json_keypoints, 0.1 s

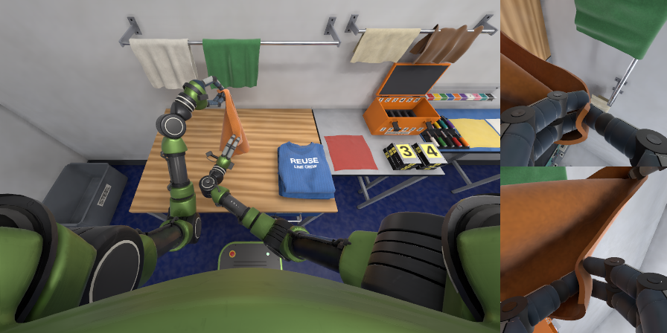R 566 62 1111, 70 -47 54, -61 0 79, 0, tips 0 -6 141, 12 8 144, -12 8 143. L 648 103 1287, 70 -62 -35, 44 -1 90, 0, tips 0 3 141, 12 -4 143, -12 -7 144. Base. Head 0 60. Camera 100 1 1681, 50 0 -87, 0 -100 0
{"right": {"points": [482.4, 118.9, 1046.7, 572.4, 62.2, 1103.3, 560.2, 62.2, 1119.2], "thumb": [0.0, -5.6, 140.5], "index": [11.5, 7.7, 143.8], "middle": [-11.5, 7.6, 143.0]}, "left": {"points": [563.7, 177.0, 1329.1, 652.4, 102.5, 1296.1, 643.6, 102.7, 1278.2], "thumb": [0.0, 3.3, 140.9], "index": [11.5, -3.8, 143.5], "middle": [-11.5, -6.8, 144.2]}, "base": [0.0, 0.0, 0.000], "head": [-0.002, 1.049]}

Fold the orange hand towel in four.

{"right": {"points": [474.0, 103.4, 1055.6, 570.3, 54.5, 1109.0, 559.0, 54.4, 1125.5], "thumb": [0.0, 16.4, 126.5], "index": [11.5, -12.1, 133.6], "middle": [-11.5, -9.7, 134.7]}, "left": {"points": [561.2, 180.0, 1328.6, 649.9, 105.5, 1295.7, 641.1, 105.6, 1277.7], "thumb": [0.0, -18.9, 126.1], "index": [11.5, 15.0, 132.7], "middle": [-11.5, 14.1, 133.3]}}
